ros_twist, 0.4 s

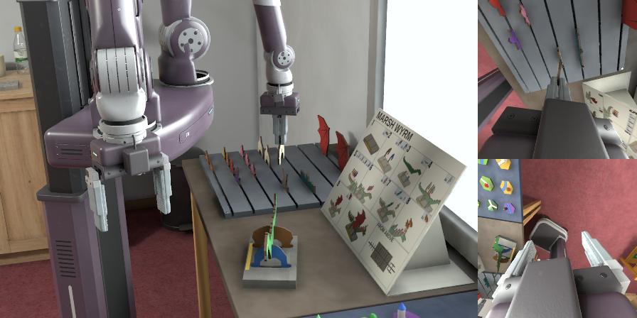R 166 -439 288, 0 0 -100, -71 -71 0, 94. L 264 330 151, 0 1 -100, 100 -4 0, 4. Base. Camera 553 -1306 719, -23 91 -35, 97 23 -4

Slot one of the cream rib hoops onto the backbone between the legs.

right_twist: {linear: {x: 0.000, y: -0.001, z: 0.000}, angular: {x: 0.00, y: 0.00, z: 0.00}}
right_gripper: {position: 0.094}
left_twist: {linear: {x: 0.047, y: -0.180, z: -0.001}, angular: {x: 0.00, y: -0.02, z: -0.69}}
left_gripper: {position: 0.000}
cmd_vel: {linear: {x: 0.000, y: 0.000}, angular: {z: 0.000}}
